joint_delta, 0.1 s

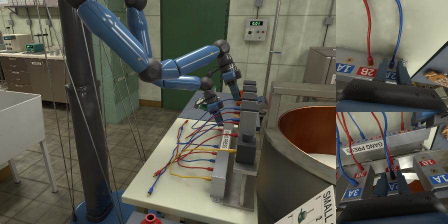R joints -36 34 76 -13 -90 34, 609 112 253, 40 1 -92, -1 100 1, 27. L joints 4 2 88 2 -66 -4, 534 244 58, 40 0 -91, -2 100 -1, 27. Torso joints 801. Base. Camera 639 -950 584, -30 88 -37, 95 32 0

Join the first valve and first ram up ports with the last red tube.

R491482558493457508500 L501483540500477500500 B500500500
